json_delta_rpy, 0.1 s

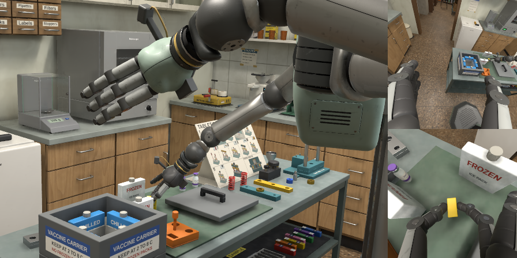R 631 -470 67, 63 14 -76, 24 -97 3, 15, tips 0 -18 145, 23 102 130, 0 15 146, -23 102 130. L 380 379 568, 73 -45 -52, -44 -89 14, 126, tips 0 76 145, 23 -74 147, 0 -74 147, -23 -74 147. Base. Camera 87 1114 678, 24 -95 -20, -97 -25 5

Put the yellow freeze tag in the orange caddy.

{"right": {"position": {"x": 0.1, "y": 0.3, "z": 0.8}, "grip": 0.00, "thumb": {"thumb_x": 0.0, "thumb_y": 3.6, "thumb_z": -1.6}, "index": {"index_x": 0.0, "index_y": -2.8, "index_z": 2.2}, "middle": {"middle_x": 0.0, "middle_y": -4.7, "middle_z": -2.2}, "ring": {"ring_x": 0.0, "ring_y": -2.7, "ring_z": 2.2}}}
